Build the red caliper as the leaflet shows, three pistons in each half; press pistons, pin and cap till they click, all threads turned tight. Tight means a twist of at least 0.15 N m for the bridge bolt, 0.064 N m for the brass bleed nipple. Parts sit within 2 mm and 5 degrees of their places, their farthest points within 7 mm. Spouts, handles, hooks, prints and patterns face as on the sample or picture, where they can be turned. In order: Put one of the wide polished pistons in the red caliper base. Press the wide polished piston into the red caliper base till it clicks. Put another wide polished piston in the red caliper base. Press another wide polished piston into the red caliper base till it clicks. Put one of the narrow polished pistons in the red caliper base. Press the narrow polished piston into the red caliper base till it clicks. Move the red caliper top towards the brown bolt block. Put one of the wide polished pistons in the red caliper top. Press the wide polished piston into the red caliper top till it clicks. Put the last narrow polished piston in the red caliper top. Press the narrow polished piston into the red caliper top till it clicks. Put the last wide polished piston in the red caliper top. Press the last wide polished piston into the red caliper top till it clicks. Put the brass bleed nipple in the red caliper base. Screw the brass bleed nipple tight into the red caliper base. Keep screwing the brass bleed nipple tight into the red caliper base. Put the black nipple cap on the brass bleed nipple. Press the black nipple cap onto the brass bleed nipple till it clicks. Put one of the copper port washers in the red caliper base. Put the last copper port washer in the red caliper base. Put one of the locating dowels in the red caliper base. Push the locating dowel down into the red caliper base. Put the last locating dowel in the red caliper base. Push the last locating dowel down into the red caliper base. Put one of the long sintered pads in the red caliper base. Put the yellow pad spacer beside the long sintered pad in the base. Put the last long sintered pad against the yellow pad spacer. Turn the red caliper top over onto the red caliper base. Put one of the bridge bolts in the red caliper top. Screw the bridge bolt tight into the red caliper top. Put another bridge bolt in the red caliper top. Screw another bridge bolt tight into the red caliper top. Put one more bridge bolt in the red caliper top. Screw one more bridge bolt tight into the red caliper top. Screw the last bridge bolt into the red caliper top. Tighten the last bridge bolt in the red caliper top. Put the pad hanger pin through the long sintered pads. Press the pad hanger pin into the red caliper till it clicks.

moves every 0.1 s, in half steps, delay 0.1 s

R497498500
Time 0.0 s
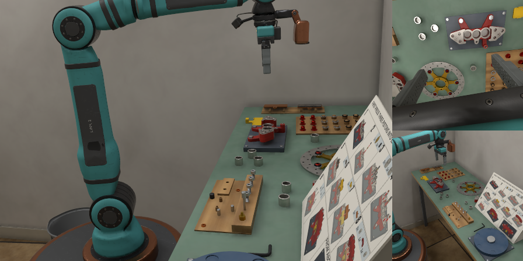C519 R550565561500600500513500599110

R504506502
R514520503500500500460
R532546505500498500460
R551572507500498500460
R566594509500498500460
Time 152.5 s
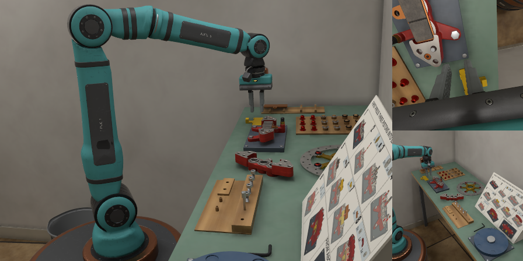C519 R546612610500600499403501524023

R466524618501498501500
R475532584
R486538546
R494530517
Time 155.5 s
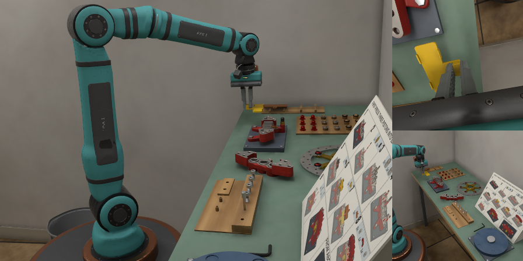C519 R541610617500600500403500523011

R503488361500502500497
R503490361499502499497
R504494363499502499497
R503496373499502499497
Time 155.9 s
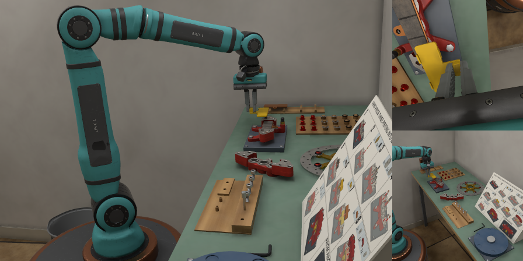C519 R542609594500600501403500524011

R502508404499502499497
R500518439497502500497
R501518472497500500497
R500510489499500501497
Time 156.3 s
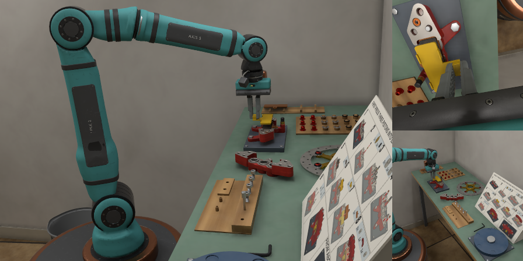C519 R542611581500600500403500525011

R499502499500500500497
R497500500500500500497
R497498500499500499497
R499498499500500500497
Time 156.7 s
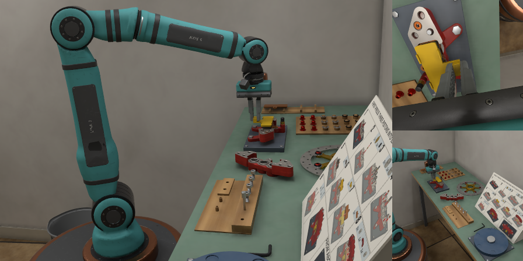C519 R542611581500600500403500525011

R499498499500500500497
R499498499500500500497
R497498500500500500497
R497496500500500500497
R497498500500500500497
R500498500501500499497
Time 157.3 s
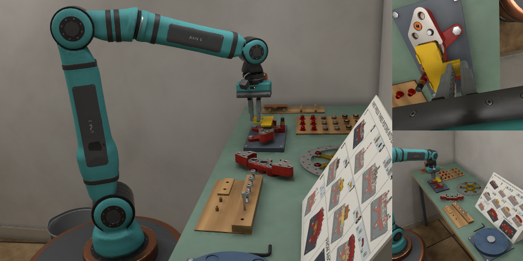C519 R542611581500600500403500525011

R500498500501500499497
R499496499500500500497
R497500500500500500497
R497506500500500500497
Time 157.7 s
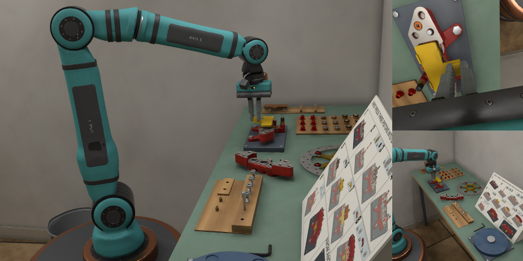C519 R542611581500600500403500525011

R499512501499500499497
R499516499499500499497
R499512499500500500497
R499508499500500500497
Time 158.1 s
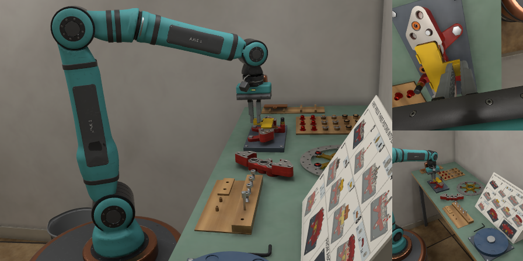C519 R542614581500600500403500525011

R499500501500500500497
R499498501500500500497
R497498500500500500504
hold
hold
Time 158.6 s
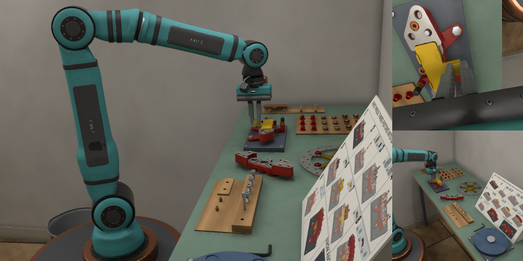C519 R542614581500600500403500525011

hold
R499498499500500500510
R499498499500500500507
hold
hold
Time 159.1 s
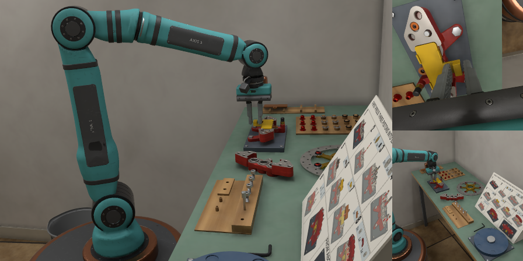C519 R542614581500600500403500525018

R499488501
R499472501
R504456516500510500500
R513450540500526500500
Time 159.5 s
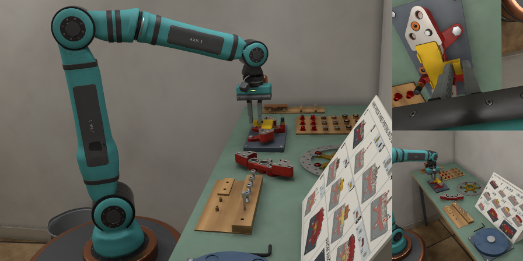C519 R542612581500600500403500525018

R527462574500544500540
R540488603500560500540
R547510621500570500539
R549520630501576499500
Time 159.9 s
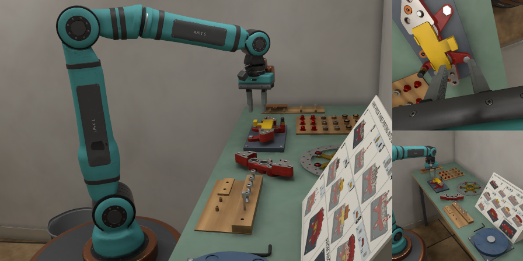C519 R547607594500600500413500550056

R549522633501578499500
R549522633501578499500
R549524633501578499500
R551524631501578499500
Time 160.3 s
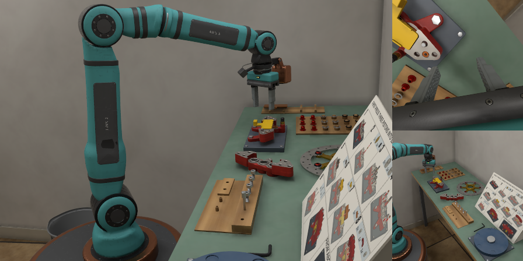C519 R556611616500600499444500583063

R549522630501578499500
R549522630501578499500
R548522628503576500500
R548522628503576500500
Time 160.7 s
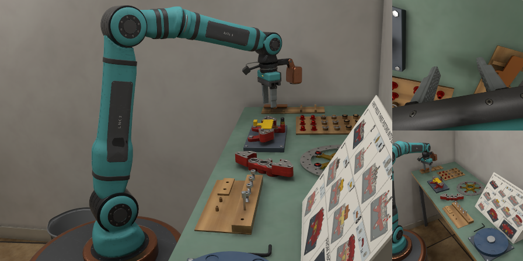C519 R565615638500600499487501599063

R543520611501566499500
R533514587501552499500
R519508554501532499500
R508500526501516499500
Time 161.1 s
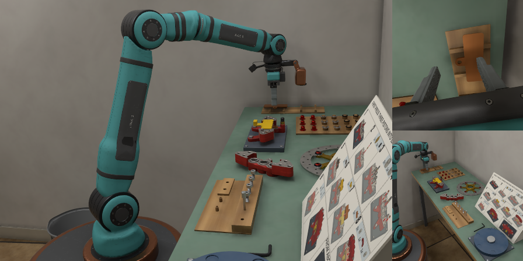C519 R573619657500600500524500597063

hold
hold
hold
hold
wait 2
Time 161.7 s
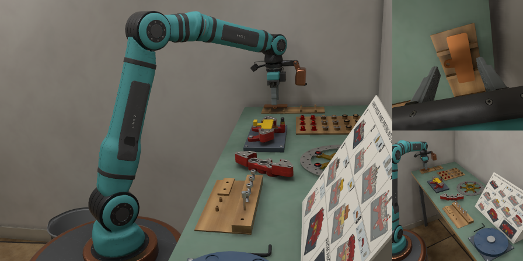C519 R573619659501600500528500596063

hold
R497496497
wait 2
R499508499
R499518499
R499528499
R499526499
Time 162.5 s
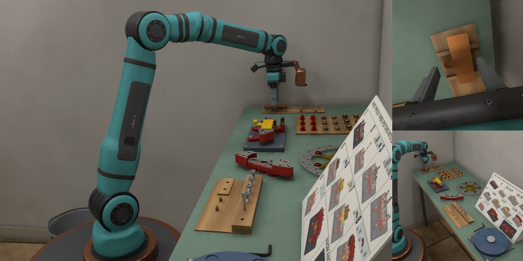C519 R573622659500600500528500596063

R497518500
R497508500500502500460
R497500500501502501460
R499496499501500501460
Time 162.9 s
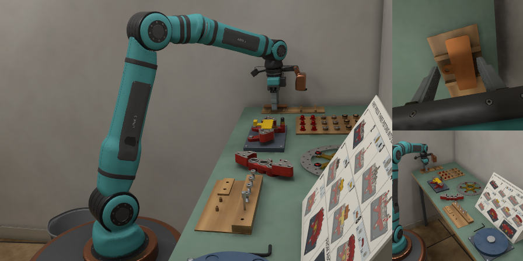C519 R573625659500600500529500596051

R499496499500500500490
R499494499500500500490
R497480497500500500490
R497464491500496500500
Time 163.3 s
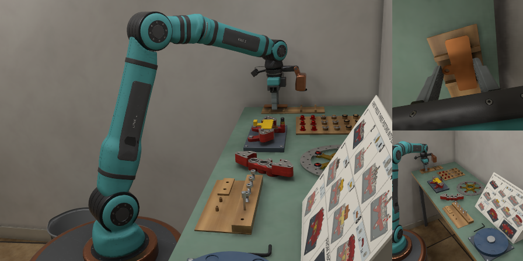C519 R573625659500600500529500596051

R490450460500480500500
R482446426500458500500
R473456390500440500500
R467466373501428499500
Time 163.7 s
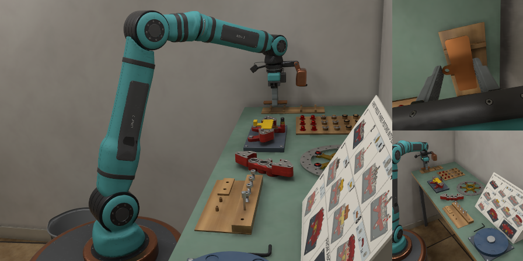C519 R572618651500600500514500599051

R466478363500424500500
R466480361500422500500
R466480361500422500500
R465478362499422499500
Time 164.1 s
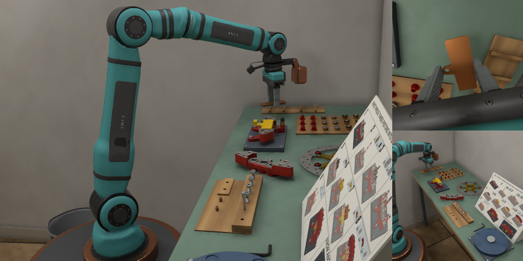C519 R566614629500600501470499595051

R465478362499422499500
R466480363499422499500
R468480362500422500500
R468480362500424500500
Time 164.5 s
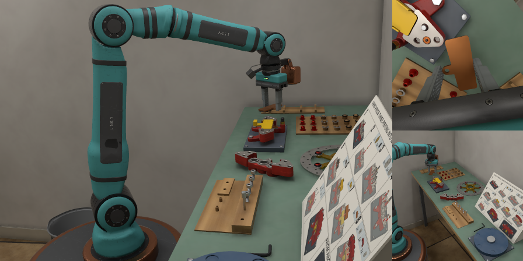C519 R561611605500600501431500572051

R466480363499424501500
R469484372497428500500
R475496402497446500500
R484512437500466500500
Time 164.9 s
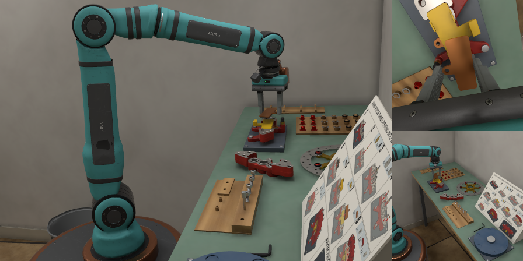C519 R555609583500600501407500536051

R492514472500484500500
hold
hold
hold
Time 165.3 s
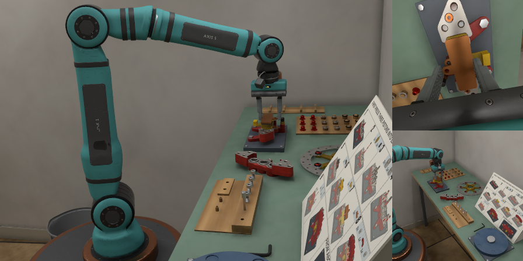C519 R554611577500600500403500525051

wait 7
R499498501
hold
hold
hold
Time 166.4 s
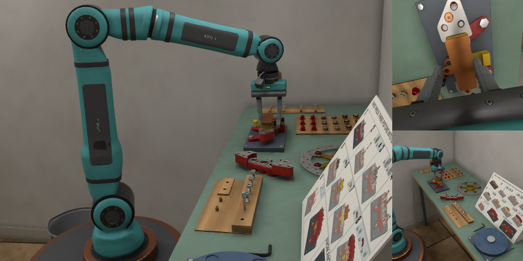C519 R554611578500600500403500525051

R499502499
R499508499
R499514499
R499514499
R497508500
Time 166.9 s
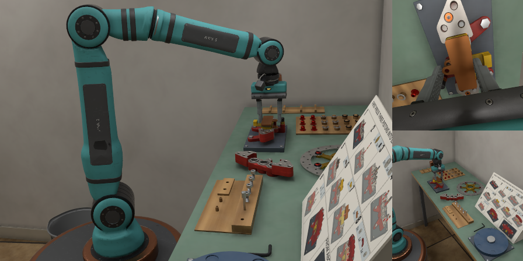C519 R554613578500600500403500525051

hold
R497498500
hold
hold
R499498499499500499510
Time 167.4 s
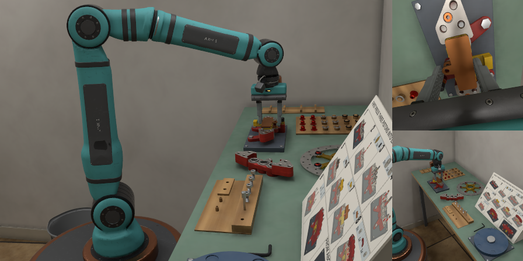C519 R554614578500600500403500525051

R499498499499500499507
hold
hold
R497490500
R497474500
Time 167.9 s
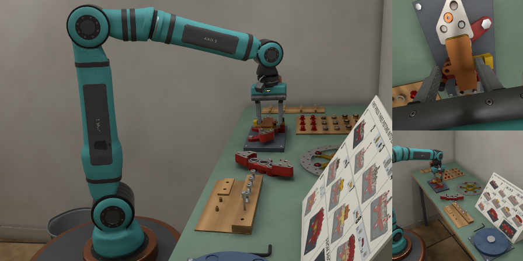C519 R554614578501600500403501526058

R499458496501508499500
R499446487503524494500
R499454476506546489467
R498472466507564485500
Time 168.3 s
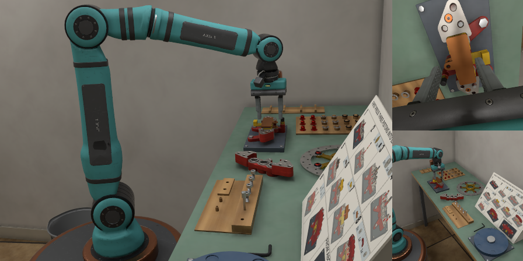C519 R554608577502600501406502533058

R497494459507578482500
R498506458507582482500
R500508456509584480500
R498508455508584479500
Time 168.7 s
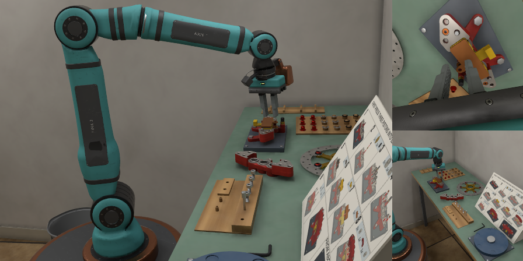C519 R554607570513599502430508571025

R498508455508584479500
R497508453506586480500
R497508453505586479500
R497510453503586480500
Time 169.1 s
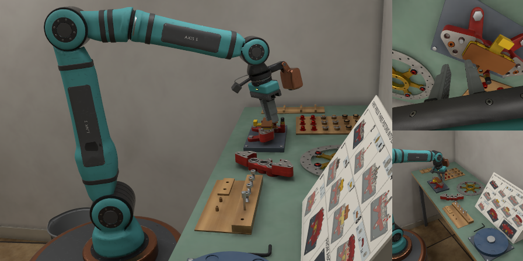C519 R554608562524597497474510596025

R495508452500584480500
R494508450499584482500
R493508449495584483500
R493508449492586483500
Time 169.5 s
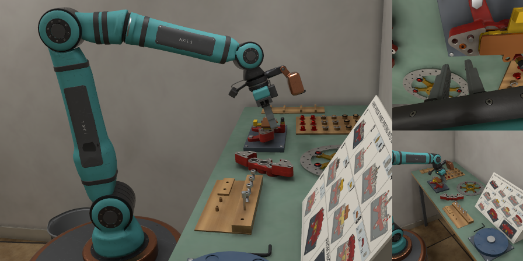C519 R553610554530594484524509597025

R491508447490586484500
R490508449489586486500
R488508447486586488500
R487508449485586490500
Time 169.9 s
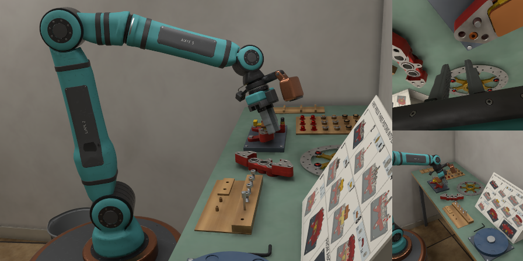C519 R552612545525590465569509572025

R486508447482586493500
R484508449480586494500
R483506450479586495500
R481506451477586497500
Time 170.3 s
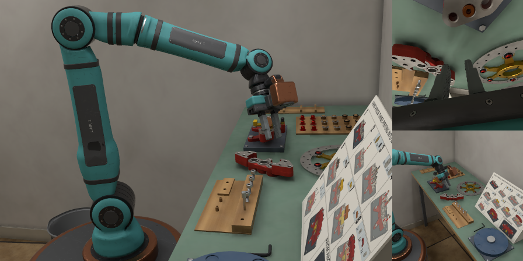C519 R550614536507585448595509529025

R480506453477586497500
R480506456477586499500
R480506459477586499500
R481508460477586499500
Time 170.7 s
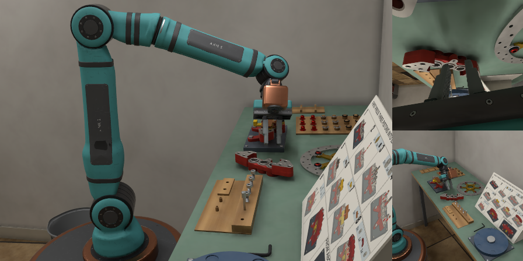C519 R547615529481578441597507478025

R481506463480580500500
R484506469483570500500
R486502477487552501500
R493500487493530501500
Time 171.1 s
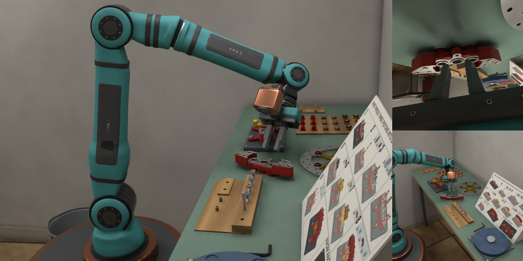C519 R544617523455572447577501437025

hold
R497498500
hold
hold
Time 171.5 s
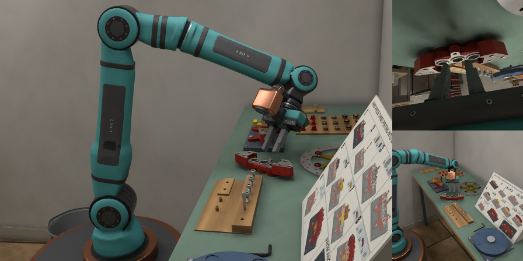C519 R544617522450571450571500430025

hold
R499510499
R499522501499500499500
R499534501
R499538501
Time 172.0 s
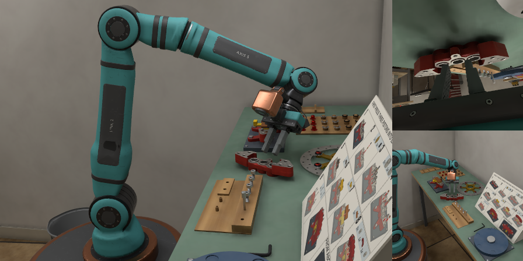C519 R544619521450571449571500430025

R499536499
R499532499
R497520500
hold
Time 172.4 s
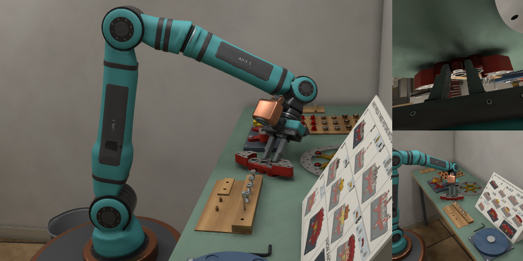C519 R544625522451571449571500430025

R497502500500500500475
hold
R500498500
hold
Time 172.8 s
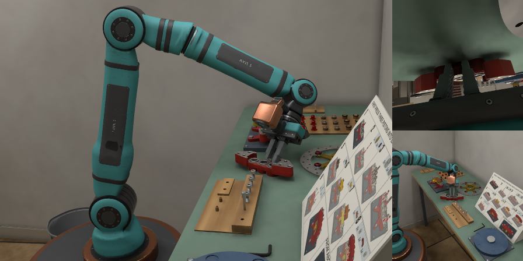C519 R544626522450570449571500430015

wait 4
R499482499
R499462499501498499500
R497430500503494500500
R496410501506486503500
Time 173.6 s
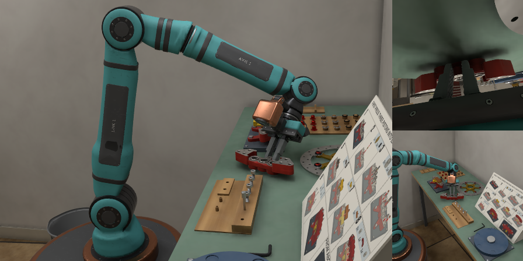C519 R544622521452572450572500431015

R496412501510470507500
R496432501517456509500
R493456501521446510500
R493472501521442510500
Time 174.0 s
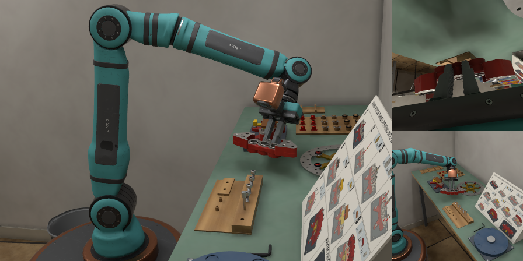C519 R543610522460575447585509449015

R491482503521442510500
R493488504521440510500
R493494504524440510500
R493496504524440510500
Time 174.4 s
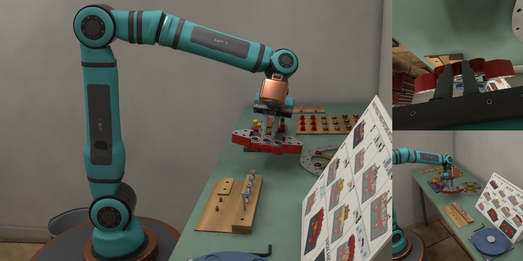C519 R542608522475580446597520484015

R493496504524442510500
R493496507522442509500
R493498507522442509500
R493498507522440509500
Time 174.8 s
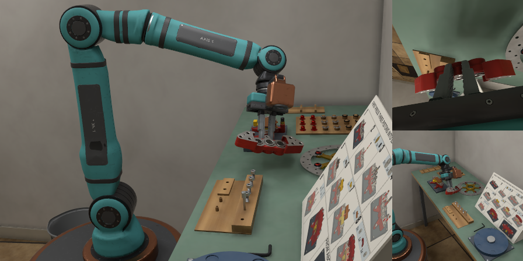C519 R541609523488587452594525521015

R493498507522440509500
R490498507522442509500
R488496508522442509500
R490496510522442509500
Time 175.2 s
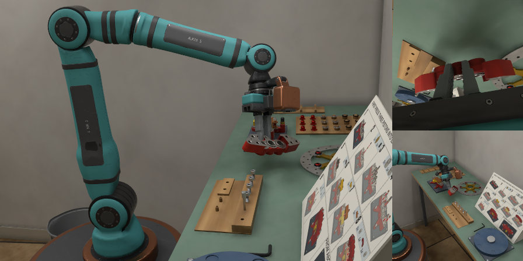C519 R540609524498593462579525556015

R490496510522440509500
R490496510521440510500
R488496508521440510500
R487494507520440512500
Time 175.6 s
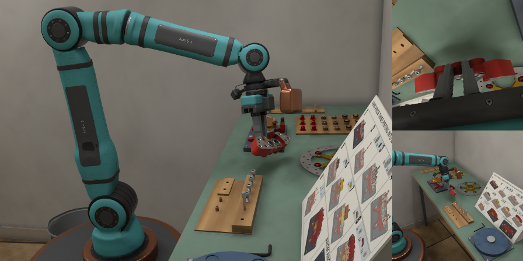C519 R539610526503597476552519583015

R487496507517440512500
R487496507512440513500
R486496505510438513500
R484494504505438514500
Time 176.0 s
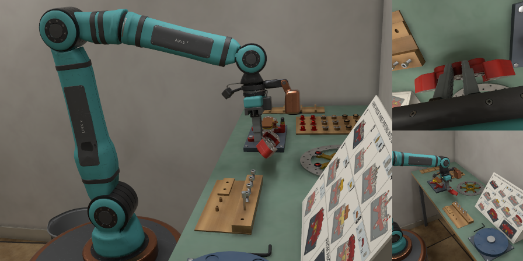C519 R537610527502599486517514597015

R484494504501438516500
R486494503498438516500
R486494503494438514500
R486494500490438513500
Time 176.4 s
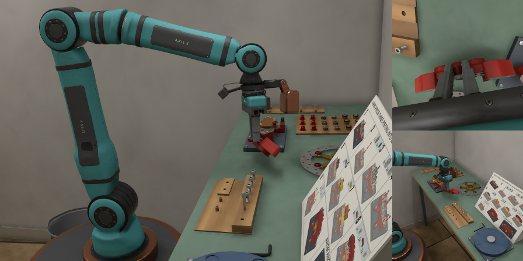C519 R534610527498599486479514597015

R486494500484438512500
R487494498481440512500
R487494498480440511500
R489492497479442509500
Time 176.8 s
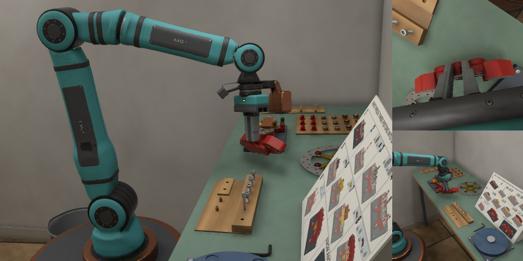C519 R532610527497597475445520581015

R490492498477440508500
R490492498476442509500
R490494498476440509500
R490492498476442509500
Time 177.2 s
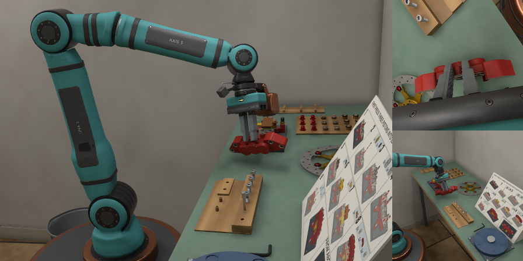C519 R531609527503592461419525554015

R492492500476440509500
R492492500474442508500
R493494501474440508500
R493492501476442509500
